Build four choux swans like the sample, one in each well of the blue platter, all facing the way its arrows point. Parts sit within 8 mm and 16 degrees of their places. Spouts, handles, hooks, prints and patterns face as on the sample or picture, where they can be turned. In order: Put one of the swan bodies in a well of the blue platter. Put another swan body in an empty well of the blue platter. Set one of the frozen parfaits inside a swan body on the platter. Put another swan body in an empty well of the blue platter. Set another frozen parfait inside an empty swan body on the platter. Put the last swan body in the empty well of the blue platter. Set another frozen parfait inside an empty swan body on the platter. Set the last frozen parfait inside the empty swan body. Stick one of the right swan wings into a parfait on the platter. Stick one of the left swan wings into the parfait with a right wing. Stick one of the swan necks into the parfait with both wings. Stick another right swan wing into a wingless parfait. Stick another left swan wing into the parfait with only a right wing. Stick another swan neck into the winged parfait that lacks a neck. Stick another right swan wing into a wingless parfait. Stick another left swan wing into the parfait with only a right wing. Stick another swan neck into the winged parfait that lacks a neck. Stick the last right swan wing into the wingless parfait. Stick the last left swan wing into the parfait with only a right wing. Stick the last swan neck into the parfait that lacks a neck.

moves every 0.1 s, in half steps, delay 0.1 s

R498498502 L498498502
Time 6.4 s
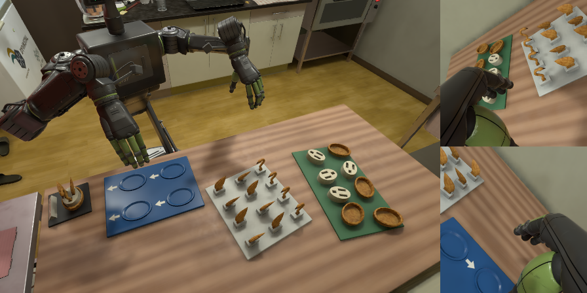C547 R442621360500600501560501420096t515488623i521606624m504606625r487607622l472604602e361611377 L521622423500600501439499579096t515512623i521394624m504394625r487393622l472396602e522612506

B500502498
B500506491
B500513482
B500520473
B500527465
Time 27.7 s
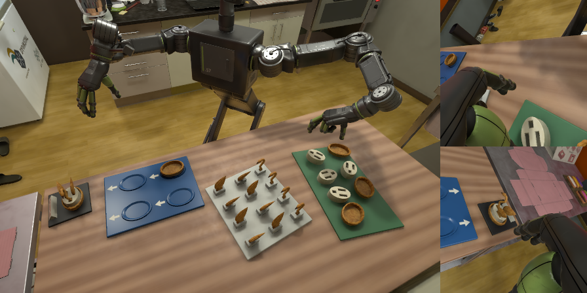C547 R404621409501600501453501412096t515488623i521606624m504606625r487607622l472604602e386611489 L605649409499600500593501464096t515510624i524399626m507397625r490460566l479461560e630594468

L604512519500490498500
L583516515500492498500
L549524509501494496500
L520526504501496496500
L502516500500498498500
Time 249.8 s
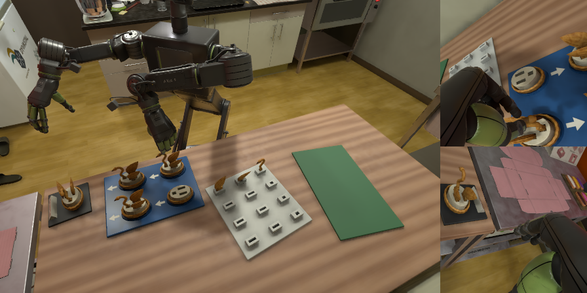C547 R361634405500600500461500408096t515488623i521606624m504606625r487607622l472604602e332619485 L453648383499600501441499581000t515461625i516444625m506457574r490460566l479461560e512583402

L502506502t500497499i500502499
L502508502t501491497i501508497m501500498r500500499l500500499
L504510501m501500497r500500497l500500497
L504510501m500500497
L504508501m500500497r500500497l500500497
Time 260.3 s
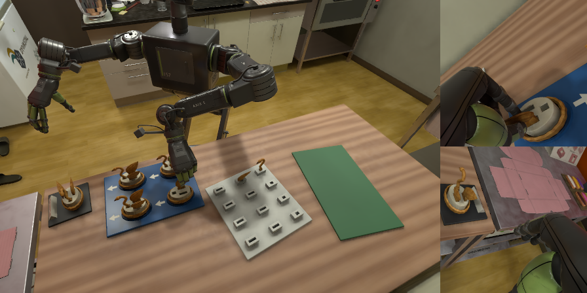C547 R361634405500600500461500408096t515488623i521606624m504606625r487607622l472604602e332620485 L470662361504599488461513591000t515464624i516443626m507456567r490459560l478460554e530592401

L502500500t500493498i501508497
L502502500t501490497i502511496m500500498r499499498l500500499
L502504500m500500497l500499498
L502506502t501490497r500499497
L502508502t501490497m500499498l500499498
L502508502m500499498
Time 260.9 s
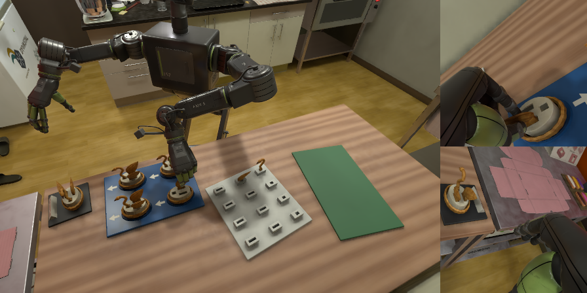C547 R361634405500600500461500408096t515488623i521606624m504606625r487607622l472604602e332620485 L471663361504599487461513591000t515464624i517444625m507456565r490458558l478459552e530593401

L502506500
L502506500
L502506502
L502508502502498500500
L502508502
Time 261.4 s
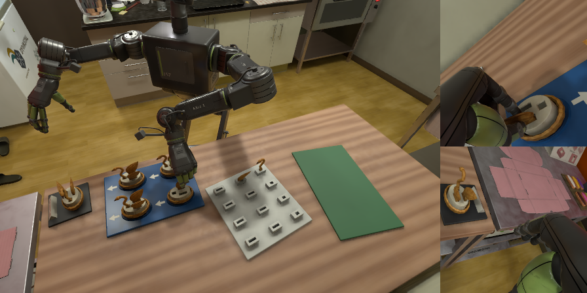C547 R361634405500600500461500408096t515488623i521606624m504606625r487607622l472604602e332620485 L470665361504599487461513591000t515464624i517444625m507455563r490457557l478458551e530594400

L502498500500500500500
hold
hold
hold
hold
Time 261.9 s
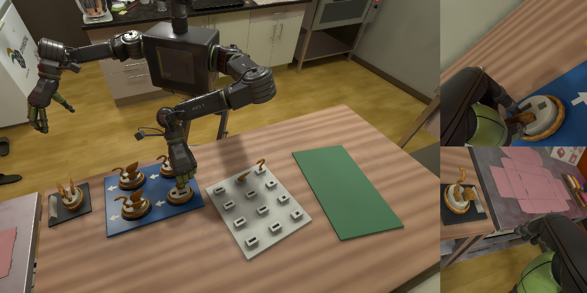C547 R361634405500600500461500408096t515488623i521606624m504606625r487607622l472604602e332620485 L470665361504599487461513591000t515464624i517444625m507455563r490457557l478458551e530594400

hold
Lt502493498i501507498
Lt500498499i500502499
Lt500501500i500499500
Lt500503500i500497500
Lt500505500i499494500m500500501
Lt500506500i499493500m500499503r500502504l500500503
Lt500503500i499496500m500501506r500501504l501502505
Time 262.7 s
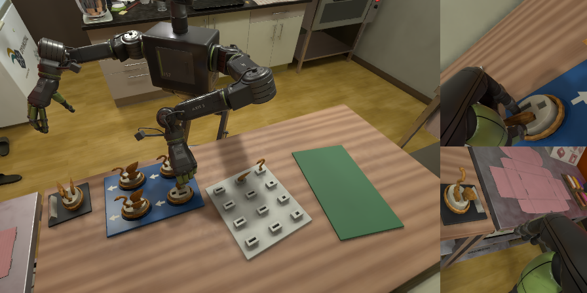C547 R361634405500600500461500408096t515488623i521606624m504606625r487607622l472604602e332620485 L470665361504599488461513591006t515468624i516439625m507455564r490458557l478458551e530594400

L502496502m500503506r500501503l500501503
Lm499501506r500502504l501502504
Lm499500505l501501504
L502496502m500500502r500501503l501501503
L501488504m500500502r500500502l500500502
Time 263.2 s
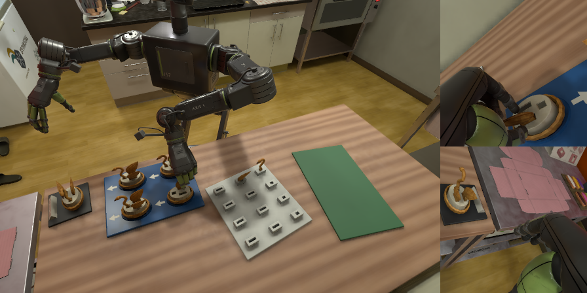C547 R361634405500600500461500408096t515488623i521606624m504606625r487607622l472604602e332620485 L470665361504599488461513591009t515470624i515436625m506456573r490461563l479461558e530594400

L501478506
L501466504502500500500r500499501
L509458504m500500501r500499501
L539454507504498503500
L570458515508496503500
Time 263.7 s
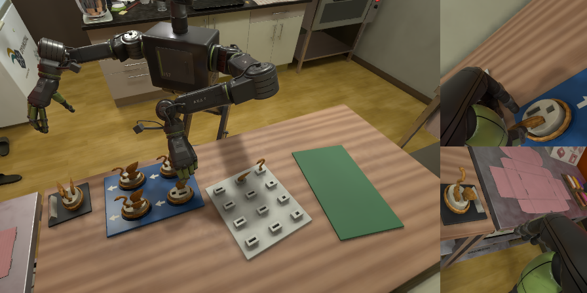C547 R361634405500600500461500408096t515488623i521606624m504606625r487607622l472604602e332620485 L472657362504599489461512591009t515470624i515436625m506457574r490460566l479461560e532591402

L594474519511494504500e590492541
L606492522511494506500e599508549
L610502522513494506500e602522555
L610506522513494505500e598528563
L610508522513494505500e591534570
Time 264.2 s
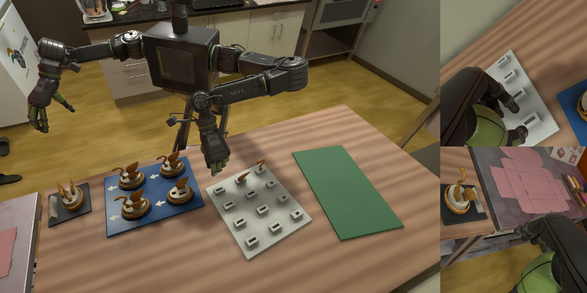C547 R361634405500600500461500408096t515488623i521606624m504606625r487607622l472604602e332619485 L498653367499600500456500590009t515470624i515436625m506457574r490460566l479461560e557592413

L606510522513494506500e580540572
L594514519511494506500
L578520516509496504500
L549526511508496501500
L519526506
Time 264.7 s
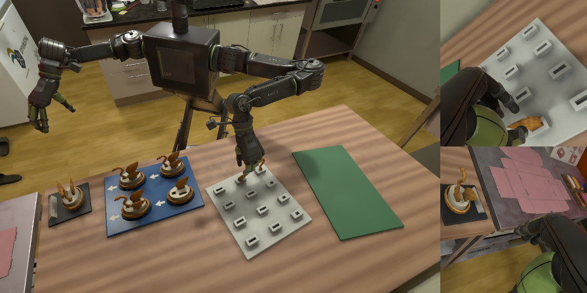C547 R361634405500600500461500408096t515488623i521606624m504606625r487607622l472604602e332620485 L523658373494599510452488587009t515470624i515436625m506457574r490460566l479461560e577602431

L504516501502498500500
hold
hold
hold
hold
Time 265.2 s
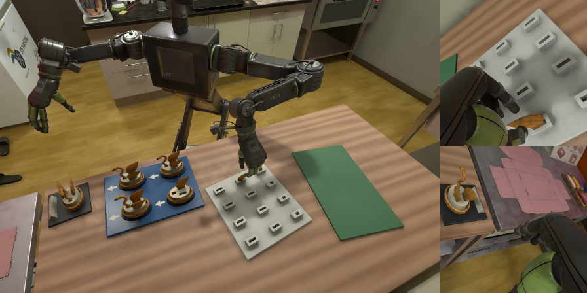C547 R361634405500600500461500408096t515488623i521606624m504606625r487607622l472604602e332620485 L524661373493599512451486586009t515470624i515436625m506457574r490460566l479461560e578604433

L495506503498500500500
L493514503
L495526503498502498500
L498534502
L500528502
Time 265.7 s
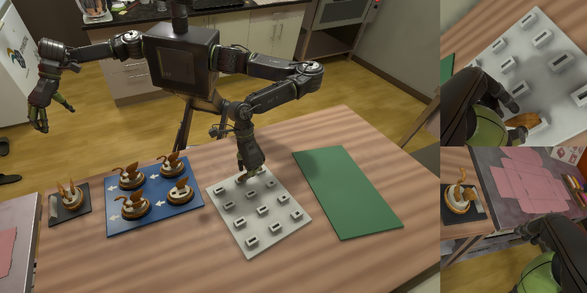C547 R361634405500600500461500408096t515488623i521606624m504606625r487607622l472604602e332620485 L523666373494599511451488587009t515470624i515436625m506457574r490460566l479461560e578605432

L500514502
L500504502
hold
hold
Lt500496500i500505500
hold
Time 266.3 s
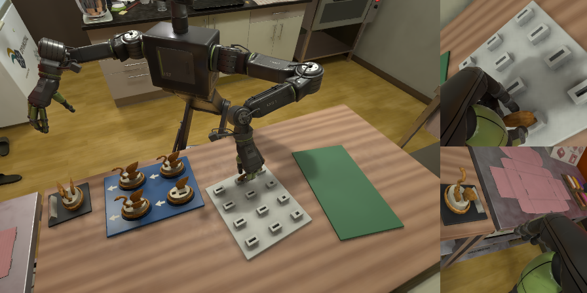C547 R361634405500600500461500408096t515488623i521606624m504606625r487607622l472604602e332620485 L523669373494599511451488587008t515470624i515436625m506457574r490460566l479461560e578606431

Li500505500
Lt500497500i500505500
Lt500497500i500505500
Lt500497500i501506500
Lt501498500i501504499
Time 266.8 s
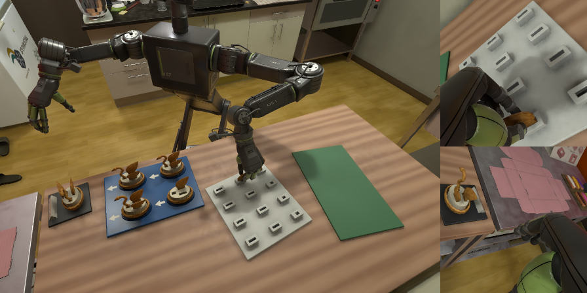C547 R361634405500600500461500408096t515488623i521606624m504606625r487607622l472604602e332620485 L523669373494599511451488587001t515466624i516443626m506457574r490460566l479461560e578606431

Lt501494498i501507497m500500497r500500498l500500498
Lt501493498r500500497l501500497
Lt501490497i501508497m500500497
Li501508498m500500497r500500497l501499497
Lt500492498m500500497r500500497
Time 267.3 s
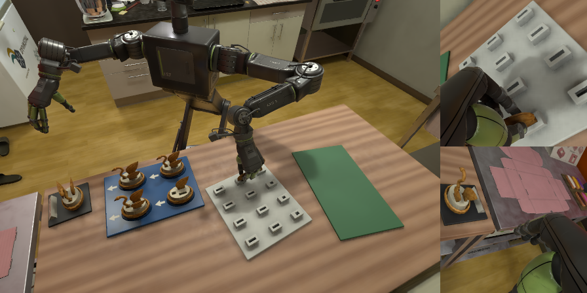C547 R361634405500600500461500408096t515488623i521606624m504606625r487607622l472604602e332620485 L523669373494599511451488587000t515465624i516445626m506457571r490460563l479461557e578606431

Lm500500497r500500497l500500498
L500492502m500500497r500499497l500500498
L500480502t501493498i501507498m500500497
L498468502t501494498i501506498m500499498l500499499
L494462501m500499500r499499500
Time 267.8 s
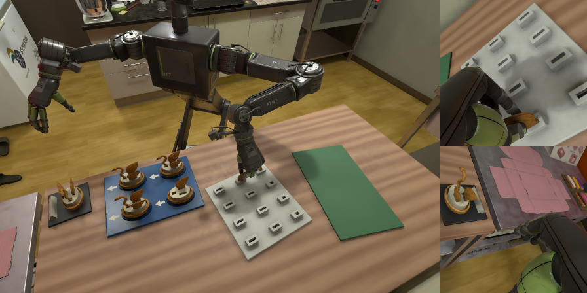C547 R361634405500600500461500408096t515488623i521606624m504606625r487607622l472604602e332620485 L523666373494599511451488587000t515465624i516445626m506456566r491459559l479460553e578605431

L477456494500504500500m500500501e486474485
L449450480502506502500t501494499r500500501l500500501
L424452472502506500500i501505499r500500501
L408462467502506500500m500500501
L401472463500508500500i501505498
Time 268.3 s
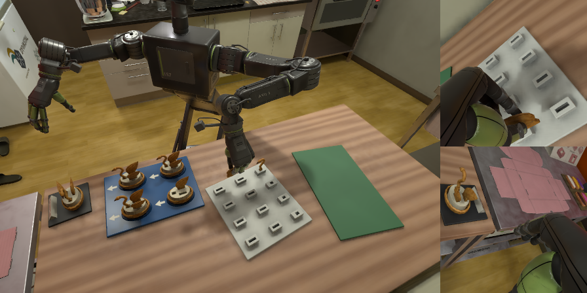C547 R361634405500600500461500408096t515488623i521606624m504606625r487607622l472604602e332620485 L511655368494599512455487588000t515465625i516445626m506456567r490459559l478459554e571598424

L399478463500508502500
L399486463502508502500r500500501e414470446
L401492463502508502500
L409500465500506500500
L422514471500506500500
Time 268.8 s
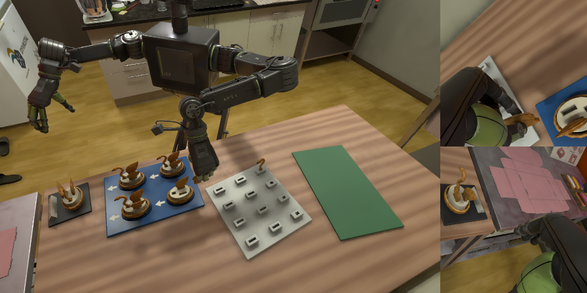C547 R361634405500600500461500408096t515488623i521606624m504606625r487607622l472604602e332619485 L481652356495599514462485591000t515465625i516445626m506456568r490459560l478459554e543589406

L447524480500506502500
L477528492
L496522499
hold
hold
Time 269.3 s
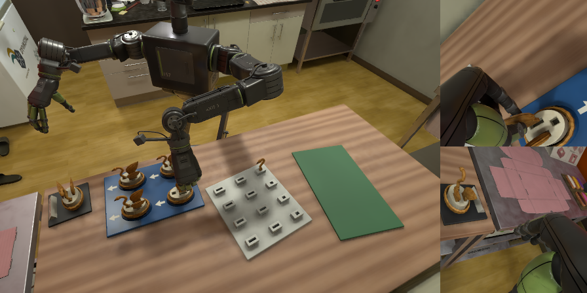C547 R361634405500600500461500408096t515488623i521606624m504606625r487607622l472604602e332619485 L473657354495599514464485592000t515465625i516445626m506456568r490459560l478459554e536592403

hold
hold
L502502500502500500500
L500506498508496499500
L500508498513494498500
L500508500
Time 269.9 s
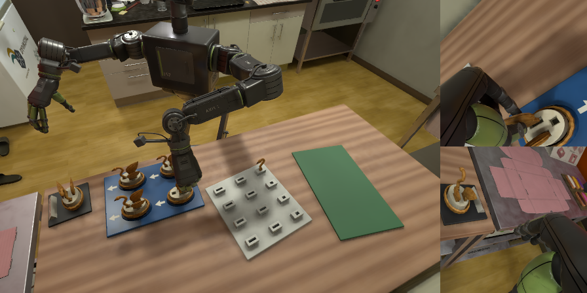C547 R361634405500600500461500408096t515488623i521606624m504606625r487607622l472604602e332620485 L473658353495598517463483591000t515465625i516445626m506456568r490459560l478459554e535593402

L502510502502498500500
L502510502
L502510502
L502510502
L502510502
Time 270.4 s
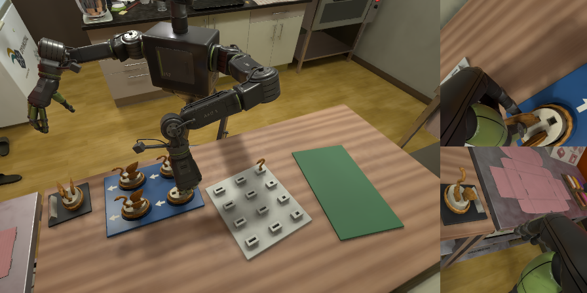C547 R361634405500600500461500408096t515488623i521606624m504606625r487607622l472604602e332620485 L473661353495598520461479590000t515465625i516445626m506456568r490459560l478459554e533594401

L502510502e496498499
L502510502
L502494502
hold
hold
